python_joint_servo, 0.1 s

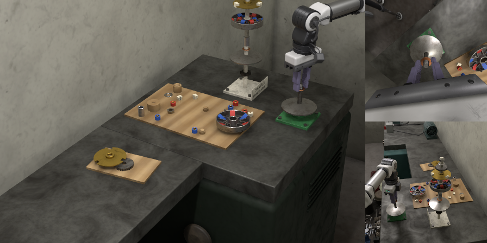R joints 84 105 -78 131 -71 89 -92, 574 -97 981, 0 -1 -100, 64 77 -1, 26. Torso joints 621. Base. Camera 463 1551 1856, 25 -81 -52, -96 -27 -3
arm.servo_j([1.471, 1.837, -1.368, 2.288, -1.246, 1.553, -1.613])
arm.gripper.move(0.026)
torso.move(0.621)
base.move(0.000, 0.000, 0.000)

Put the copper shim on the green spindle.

arm.servo_j([1.469, 1.831, -1.382, 2.292, -1.263, 1.543, -1.609])
arm.gripper.move(0.015)
